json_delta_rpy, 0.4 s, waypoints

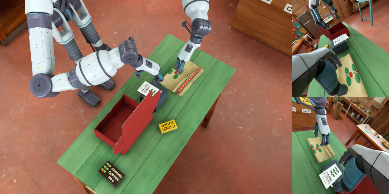R 661 -172 212, -15 -3 -99, 87 46 -14, 66, tips 21 15 153, 30 101 155, 6 102 155. L 726 86 89, -4 4 -100, -9 100 4, 67, tips 21 -14 153, 30 -101 155, 6 -102 155. Base. Camera 1159 -896 1565, -28 40 -87, 81 58 0

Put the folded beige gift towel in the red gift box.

{"right": {"position": {"x": -82.4, "y": -89.8, "z": 38.4}, "rotation": {"roll": 1.5, "pitch": -9.0, "yaw": 16.7}, "thumb": {"thumb_x": 0.0, "thumb_y": -0.3, "thumb_z": -0.4}, "index": {"index_x": 0.0, "index_y": -0.2, "index_z": 0.0}, "middle": {"middle_x": 0.0, "middle_y": -0.2, "middle_z": 0.0}}, "left": {"position": {"x": -16.5, "y": -12.0, "z": -0.6}, "rotation": {"roll": -2.9, "pitch": -2.4, "yaw": -11.7}, "grip": 0.57, "thumb": {"thumb_x": 0.1, "thumb_y": -0.1, "thumb_z": 0.0}, "index": {"index_x": 0.0, "index_y": 0.2, "index_z": 0.0}, "middle": {"middle_x": 0.0, "middle_y": 0.2, "middle_z": 0.0}}, "base": {"forward": -0.1, "left": -0.2, "turn_left": 0.0}}
